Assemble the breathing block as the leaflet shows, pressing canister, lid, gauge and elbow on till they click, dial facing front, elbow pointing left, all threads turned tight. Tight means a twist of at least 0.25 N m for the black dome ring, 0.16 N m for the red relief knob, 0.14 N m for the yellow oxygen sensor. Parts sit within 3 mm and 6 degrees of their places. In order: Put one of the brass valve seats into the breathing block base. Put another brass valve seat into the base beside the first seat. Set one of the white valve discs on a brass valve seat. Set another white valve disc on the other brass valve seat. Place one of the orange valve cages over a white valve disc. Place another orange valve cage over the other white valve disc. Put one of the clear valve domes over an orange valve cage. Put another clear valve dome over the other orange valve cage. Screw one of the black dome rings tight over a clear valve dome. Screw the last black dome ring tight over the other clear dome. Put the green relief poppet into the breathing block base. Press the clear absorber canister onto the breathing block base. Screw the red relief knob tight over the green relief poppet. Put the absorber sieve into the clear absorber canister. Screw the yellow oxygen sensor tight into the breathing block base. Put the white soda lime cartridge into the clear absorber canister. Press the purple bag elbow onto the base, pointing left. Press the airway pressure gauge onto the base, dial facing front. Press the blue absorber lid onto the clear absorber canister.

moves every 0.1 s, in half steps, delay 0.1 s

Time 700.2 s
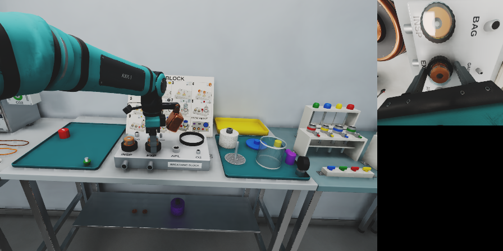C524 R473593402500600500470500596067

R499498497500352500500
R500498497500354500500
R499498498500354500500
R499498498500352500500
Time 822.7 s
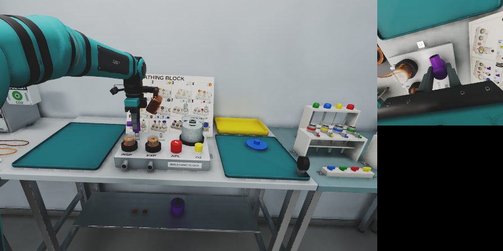C524 R452586426500600500500500600030

hold
R500504498500512500500
R500510498500522500500
R500518498500522500500
R500522498
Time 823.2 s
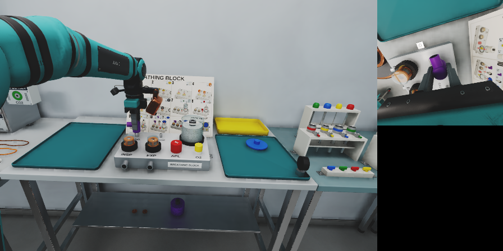C524 R452587426500600500505500600030

R500522498
R498522498
R498524498
R498526498
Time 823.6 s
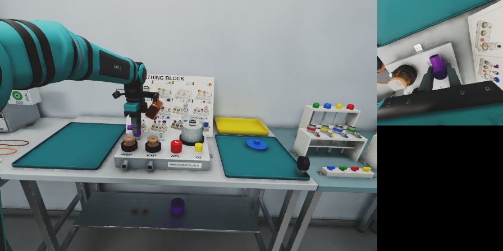C524 R452591426500600500511500599030

R500526498
R500532498
R500534498
R498528498
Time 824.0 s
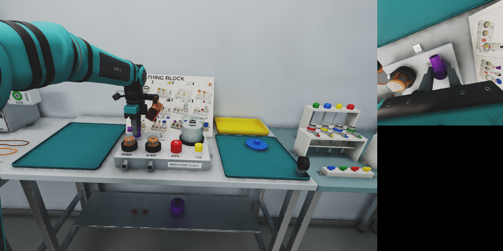C524 R452592426499600500511500599030

R498512498
R498496498
R498492498
hold
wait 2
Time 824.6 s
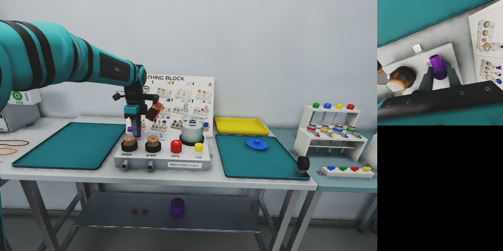C524 R452592426500600500511500599030

R498492498500500498511
hold
hold
hold
R502492498498498500500
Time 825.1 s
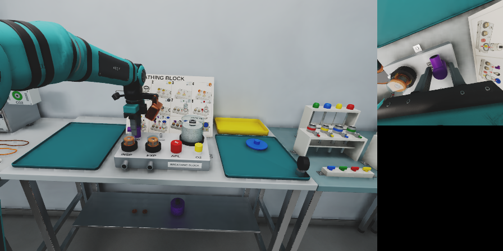C524 R452592426500600501511499599041

R504466496
R511434495500496500500
R535402488500490500500
R564386481500482500500
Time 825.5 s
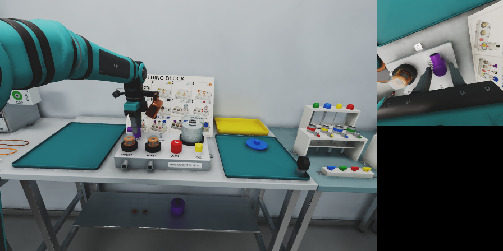C524 R453588426500600500510500600041

R600398473500472500500
R626420466500464500500
R645448461500458500500
R653468459500456500500
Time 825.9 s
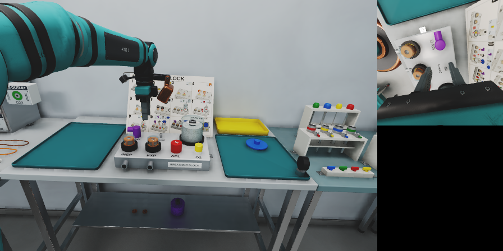C524 R466572423500600500497500600041

R657484456500456500500
R659492456500454498500
R659496457500454498500
R660498458501454498500
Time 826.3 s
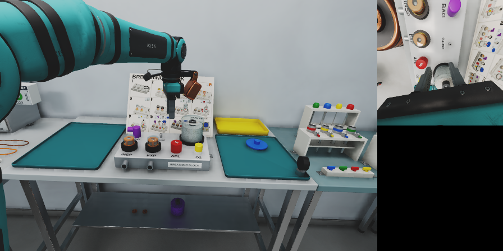C524 R491568417499600500472500596041

R660500458501454498500
R660500458501454498500
R660498456499454497500
R658498457499456497500
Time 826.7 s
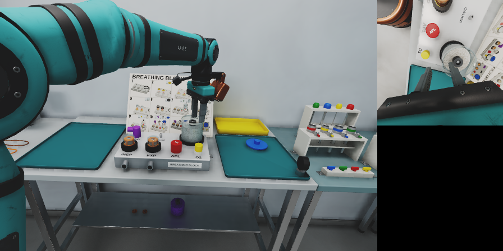C524 R517568410499600500449499586041

R659498456499456497500
R659498457501456498500
R659498457500454500500
R660498457500454500500
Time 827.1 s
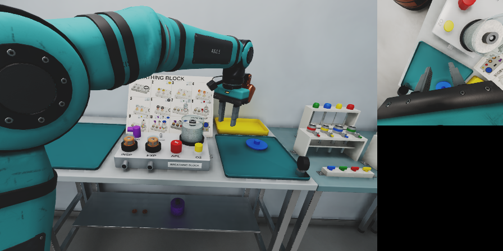C524 R543568404500600500429500570041

R659498457499454498500
R658498457500454497500
R657498458501454497500
R658500457499454498500
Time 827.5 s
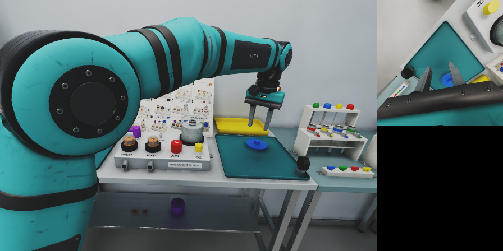C524 R568568397499600500413499550041

R655512457499456498500
R650528459500458500500
R627556465500464500500
R600578472500472500500
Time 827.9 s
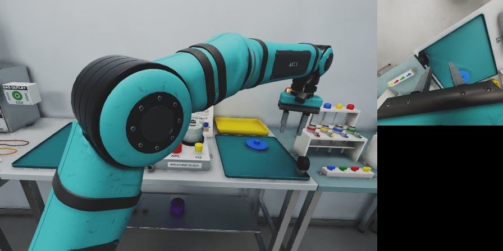C524 R594570391500600500404500527041

R563584480500482498500
R532572488500490498500
R511544492
R503522495
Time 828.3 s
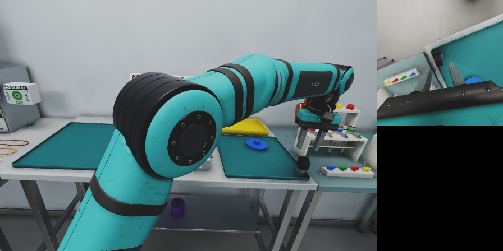C524 R607582388500600500401500514041

hold
hold
hold
hold
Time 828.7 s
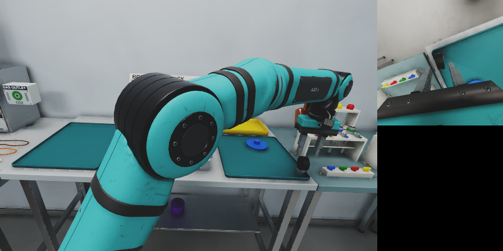C524 R608586387500600500401500513041

R498514498500500500496
R498532498
R498548498
R500552498
R500552498
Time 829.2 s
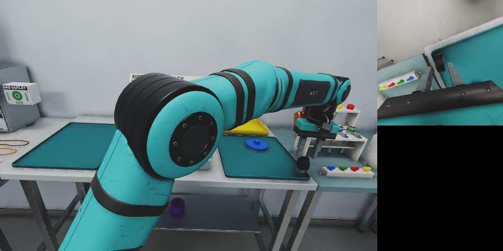C524 R608590387500600500401500513037

R499546496
R497532496
hold
R498502498
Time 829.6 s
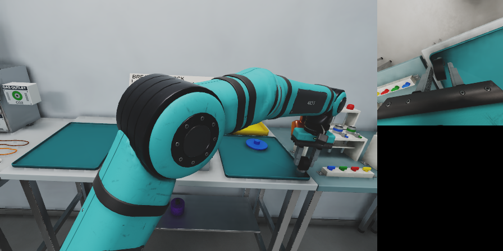C524 R608598387500600499401500513037

hold
hold
R500498498502498500462
hold
hold
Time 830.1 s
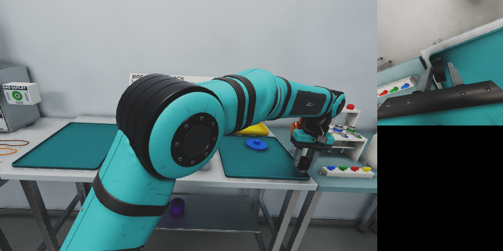C524 R607599387500600500401500513036

R498496498500500500500
hold
hold
R500478498
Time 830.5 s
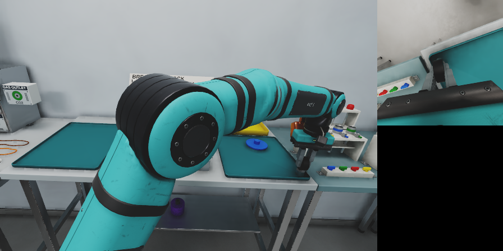C524 R607599387500600500401500513019

R499448496
R499406496
R499370496
R490348501500504500500
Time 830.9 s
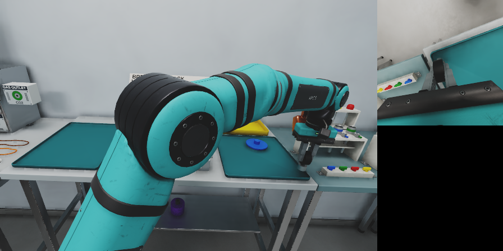C524 R608590387500600500401500513019

R474342505500508500500
R443352514500516500500
R410374523500528500500
R380404532500536500500
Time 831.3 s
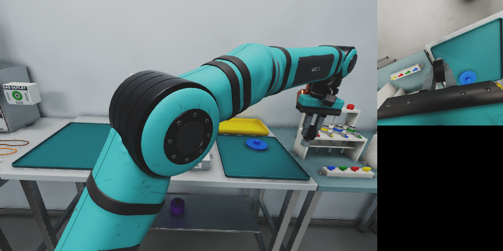C524 R603566389500600500402500518019

R359432540500544500500
R348460543500548500500
R342478544500550500500
R339488545500550500500
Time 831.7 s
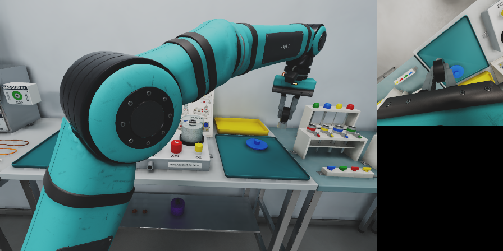C524 R581556395500600500409501541019

R339494545501550502500
R340496543501550502500
R341496544503550501500
R339496545503550500500
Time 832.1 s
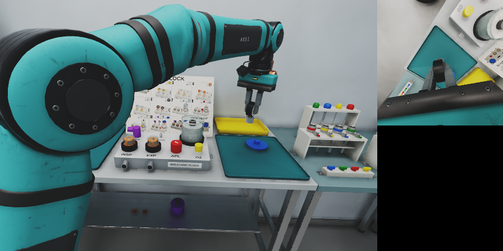C524 R555555403500600499424500565019

R338496546501550501500
R337496544501550501500
R340496544500550500500
R340496543500550500500
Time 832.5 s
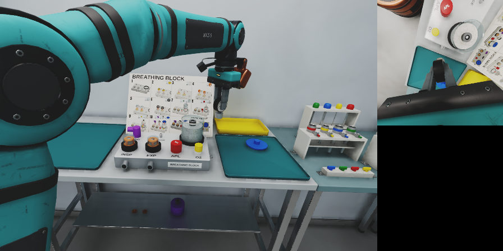C524 R529555411500600500445500584019

R339496545500550500500
R339500546502550501500
R340504544501550503500
R348522542501548503500
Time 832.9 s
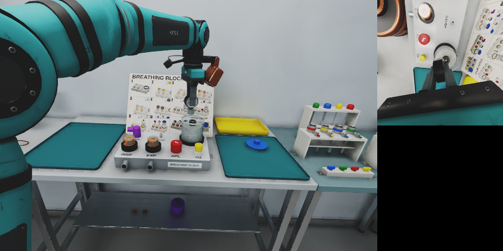C524 R504556418501600500470501595019

R359550539501544502500
R384584532500538502500
R414610523500528500500
R445612514500518500500
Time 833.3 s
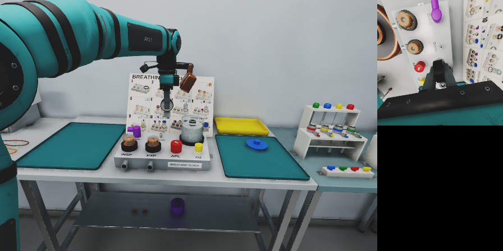C524 R482565425500600500494500600019

R472598507
R486566502
R494536498
hold
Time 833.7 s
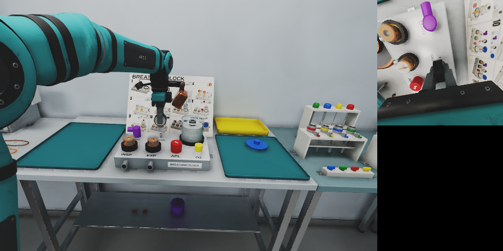C524 R477580426500600500500500600019

hold
R500498498
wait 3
R500506498
R500518496
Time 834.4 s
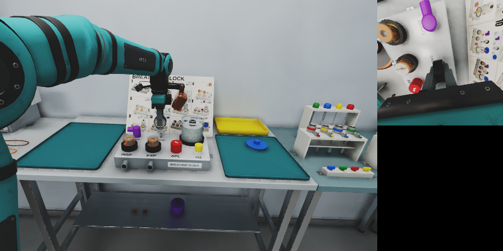C524 R477581426500600500500500600019

R500528496
R500532496
R500530498
R500528498
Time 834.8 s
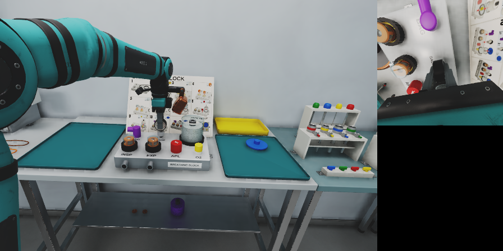C524 R477585426500600500500500600019

R500526498
R498528498
R498530498
R498526498
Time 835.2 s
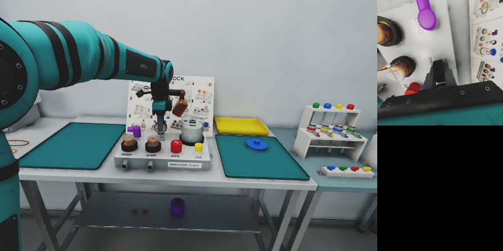C524 R477587426500600500500500600019

R498510498
R498494498
R498492498
hold
hold
R498490498
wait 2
R498492498500500500523
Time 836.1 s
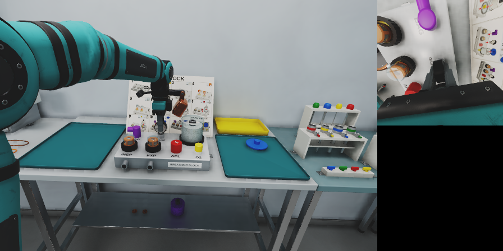C524 R477587426500600500500500600019

hold
hold
R500496496
R504478498
R510446498
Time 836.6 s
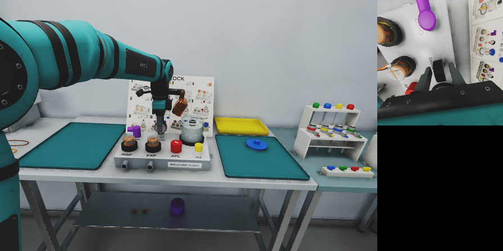C524 R477587426500600500500500600042

R534414500
R568394504
R606400508
R638422512
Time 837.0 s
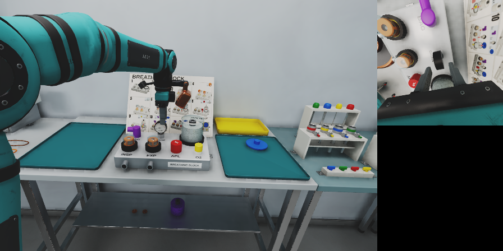C524 R481576427500600500500500600042

R658448514
R668472514
R672486512
R674494512
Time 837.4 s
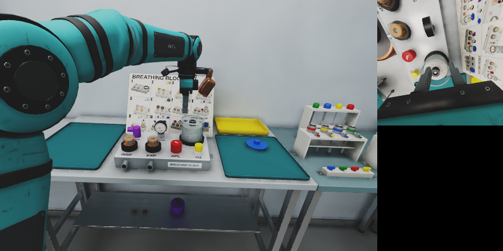C524 R505566429499600500500500600042

R674498512
R674498514
R674498514
R674498514
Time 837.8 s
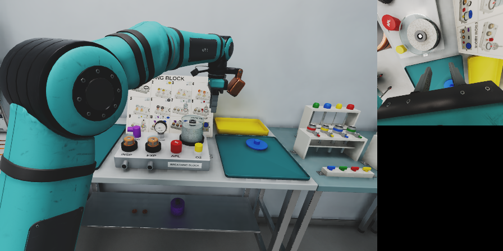C524 R533565432499600500500500600042

R674504514
R672512512
R660538512
R640574510
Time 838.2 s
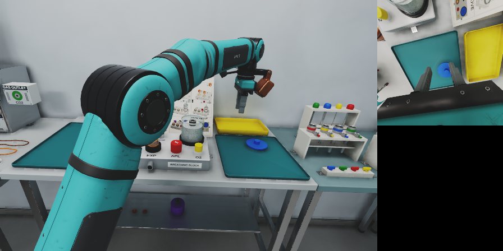C524 R561566435499600500500500600042

R608608508
R576630504
R544628500
R522606500
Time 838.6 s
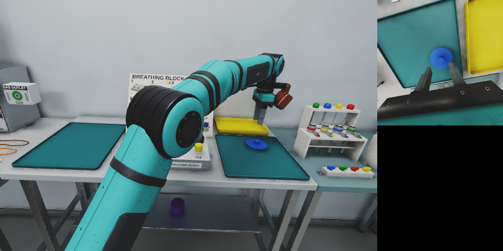C524 R581581436499600500500500600042

R508574500
R502540498
hold
hold
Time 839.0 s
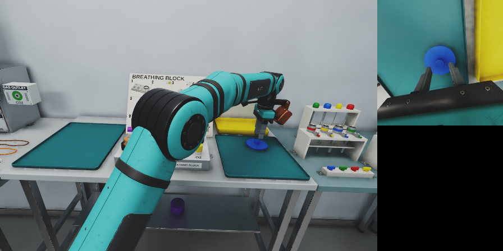C524 R584596437499600500500500600042

hold
hold
R498514498
R498530498
R498542498
